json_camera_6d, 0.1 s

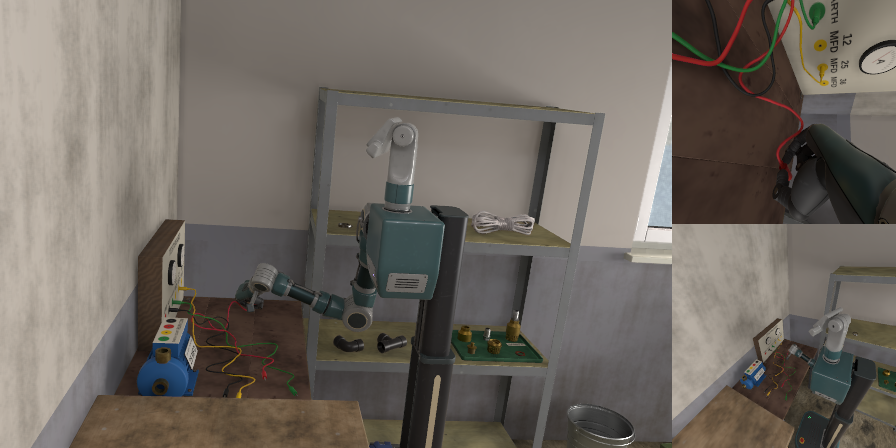R -287 290 2056, 21 61 76, -93 -11 35, 2, tips 17 34 106, 18 58 108, 6 45 63, -10 43 56, -22 42 50. Base. Camera 851, 8 -97 -24
{"arm": {"position": [-0.287, 0.290, 2.056], "rotation": [-0.296, 0.785, -0.544, -0.931, -0.109, 0.349], "gripper": 0.002, "thumb": [0.017, 0.034, 0.106], "index": [0.018, 0.058, 0.108], "middle": [0.006, 0.045, 0.063], "ring": [-0.010, 0.043, 0.056], "little": [-0.022, 0.042, 0.050]}, "base": [0.000, 0.000, 0.000]}

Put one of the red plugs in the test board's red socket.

{"arm": {"position": [-0.307, 0.285, 2.026], "rotation": [-0.084, 0.850, -0.521, -0.984, 0.012, 0.178], "gripper": 0.000, "thumb": [0.018, 0.039, 0.104], "index": [0.019, 0.052, 0.105], "middle": [0.006, 0.044, 0.063], "ring": [-0.011, 0.042, 0.057], "little": [-0.021, 0.041, 0.051]}, "base": [0.000, 0.000, 0.000]}
